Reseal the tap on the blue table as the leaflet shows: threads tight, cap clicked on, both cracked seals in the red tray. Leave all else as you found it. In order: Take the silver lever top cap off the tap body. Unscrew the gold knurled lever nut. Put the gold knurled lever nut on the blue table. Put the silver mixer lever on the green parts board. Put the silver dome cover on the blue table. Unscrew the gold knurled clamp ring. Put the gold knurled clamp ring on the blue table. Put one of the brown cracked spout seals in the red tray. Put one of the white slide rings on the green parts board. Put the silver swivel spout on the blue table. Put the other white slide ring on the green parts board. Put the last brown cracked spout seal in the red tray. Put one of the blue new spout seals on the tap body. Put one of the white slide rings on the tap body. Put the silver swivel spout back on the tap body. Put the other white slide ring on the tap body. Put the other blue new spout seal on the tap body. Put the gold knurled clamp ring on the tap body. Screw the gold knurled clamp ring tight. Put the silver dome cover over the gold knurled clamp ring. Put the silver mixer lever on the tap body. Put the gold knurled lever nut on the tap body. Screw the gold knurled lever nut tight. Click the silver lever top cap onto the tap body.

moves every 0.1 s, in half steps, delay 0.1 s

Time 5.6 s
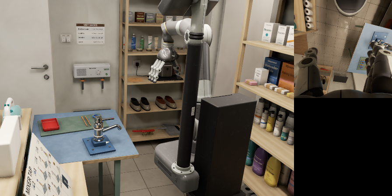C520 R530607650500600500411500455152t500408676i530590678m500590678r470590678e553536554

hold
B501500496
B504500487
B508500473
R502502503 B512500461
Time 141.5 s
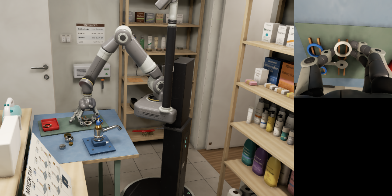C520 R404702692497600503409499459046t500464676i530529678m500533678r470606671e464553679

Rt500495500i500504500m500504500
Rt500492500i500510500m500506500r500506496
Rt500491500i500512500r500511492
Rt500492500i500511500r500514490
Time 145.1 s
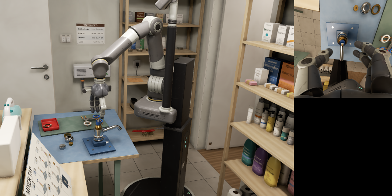C520 R436656624499600502459498591063t500456676i530542678m500542678r470624657e506536672

R497584499e478518448
R500594500
R502582499
R499562503
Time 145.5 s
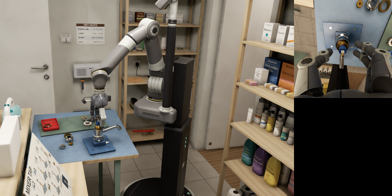C520 R436673624500600502459498591063t500456676i530542678m500542678r470624657e501540662

R499532503
R500508500
hold
Rt500504500i500496500m500496500
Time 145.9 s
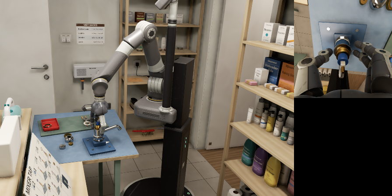C520 R436682624499600502459498591063t500456676i530542678m500542678r470624657e498543657

Rt500505500i500495500m500495500
Rm500495500
R501500502t500505500i500495500m500495500
Rt500505500i500495500m500495500
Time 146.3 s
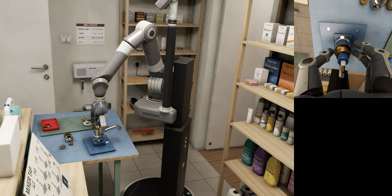C520 R436682624499600502459498591056t500459676i530538678m500538678r470624657e498543657

Rt500505500m500495500
Rt500505500i500495500m500495500
Rt500499500i500496500m500495500
Rt500499500i500496500m500495500
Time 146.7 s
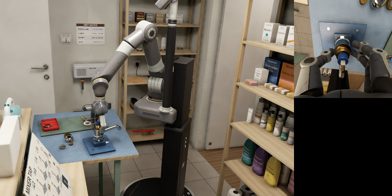C520 R436682624499600502459498591046t500464676i530533678m500533678r470624657e498543657

Ri500496500m500500499
Ri500496500m500501500
Ri500496500
Ri500496500
